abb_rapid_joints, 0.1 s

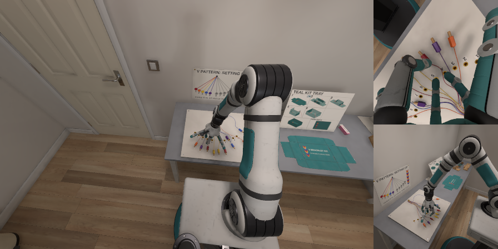R joints -7 39 115 18 33 3, 489 94 889, -13 15 -98, 97 -20 -16, 38, tips 0 -27 147, 113 -37 129, 16 22 147, -16 22 147, -113 -36 129. Torso joints 767. Base. Camera 16 194 1703, 58 6 -81, 10 -100 0
MoveAbsJ [-6.7,39.0,115.2,17.7,33.4,3.4], vmax, fine, tool0;
g_MoveTo 38.0;
Set_thumb [0.0,-27.2,146.9];
Set_index [112.8,-36.5,129.0];
Set_middle [16.1,22.0,146.9];
Set_ring [-15.6,21.5,147.0];
Set_little [-113.0,-36.3,128.9];
Set_torso [766.8];
Set_base [0.0,0.0,0.0];

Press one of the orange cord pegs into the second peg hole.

MoveAbsJ [-14.8,41.3,113.8,12.4,30.6,24.2], vmax, fine, tool0;
Set_thumb [0.0,-26.5,146.3];
Set_index [112.7,-36.3,129.1];
Set_middle [16.5,21.7,146.7];
Set_ring [-16.0,21.6,146.7];
Set_little [-113.8,-36.8,128.1];
Set_base [0.1,-0.2,0.0];
